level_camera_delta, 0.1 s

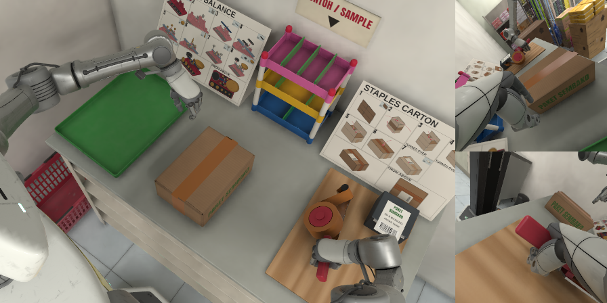R 348 1176 307, -1 100 -5, -94 1 35, 0, tips 23 63 112, 22 41 78, 5 37 76, -10 34 73. L -67 1026 740, 0 100 0, -79 -1 61, 17, tips 15 -28 134, 17 -74 135, 7 -47 80, -11 -43 71. Base. Camera 2024, 6 86 51, 100 -6 0

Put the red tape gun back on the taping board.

R500499501502500500502t492463522i502527548m500520537r499510523 L500500500500500500499t500501500i499500500m500500500r500500500 B500500500
